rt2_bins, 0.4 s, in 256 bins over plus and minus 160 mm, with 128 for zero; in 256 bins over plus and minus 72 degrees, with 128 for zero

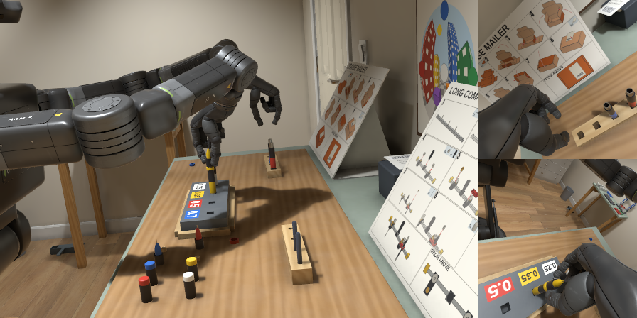R 494 38 121, 0 0 -100, -61 79 0, 12, tips 15 28 124, 15 66 125, 7 43 74, -10 40 66, -21 39 60. L 644 357 138, 0 0 -100, -100 0 0, 13, tips 15 -27 125, 15 -67 125, 6 -43 74, -10 -40 66, -21 -39 60. Base. Camera 581 -996 371, -2 97 -24, 100 0 -10

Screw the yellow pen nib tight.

0 127 127 128 128 128 128 222 128 128 128 128 128 128 128 128 128 128 128 128 128 128 128 128 127 128 128 128 128 221 128 128 128 128 128 128 128 128 128 128 128 128 128 128 128 128 128 128
